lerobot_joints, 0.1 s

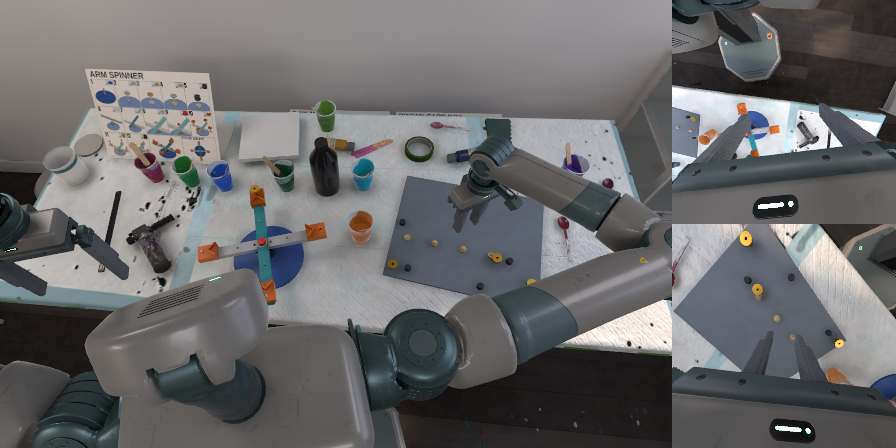R joints 88 86 -96 120 86 -82 19, 431 -499 170, 0 1 -100, -27 96 0, 40. L joints 140 60 -91 137 -42 100 -99, 302 275 485, 0 0 -100, 0 100 0, 128. Torso joints 726. Base. Camera -55 -139 1098, 51 -3 -86, -18 -98 -7
{"right_j1.pos": 87.9, "right_j2.pos": 85.6, "right_j3.pos": -96.3, "right_j4.pos": 120.2, "right_j5.pos": 85.6, "right_j6.pos": -82.3, "right_j7.pos": 19.2, "right_grip.pos": 31, "left_j1.pos": 140.0, "left_j2.pos": 60.4, "left_j3.pos": -91.3, "left_j4.pos": 137.1, "left_j5.pos": -41.8, "left_j6.pos": 99.6, "left_j7.pos": -99.3, "left_grip.pos": 100, "t1.pos": 725.5, "forward.pos": 0.0, "left.pos": 0.0, "turn_left.pos": 0.0}

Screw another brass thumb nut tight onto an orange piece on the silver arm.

{"right_j1.pos": 86.9, "right_j2.pos": 97.3, "right_j3.pos": -95.9, "right_j4.pos": 120.2, "right_j5.pos": 85.7, "right_j6.pos": -81.9, "right_j7.pos": -3.0, "right_grip.pos": 31, "left_j1.pos": 139.9, "left_j2.pos": 60.4, "left_j3.pos": -91.3, "left_j4.pos": 137.1, "left_j5.pos": -41.9, "left_j6.pos": 99.6, "left_j7.pos": -99.3, "left_grip.pos": 100, "t1.pos": 725.6, "forward.pos": 0.0, "left.pos": 0.0, "turn_left.pos": 0.0}
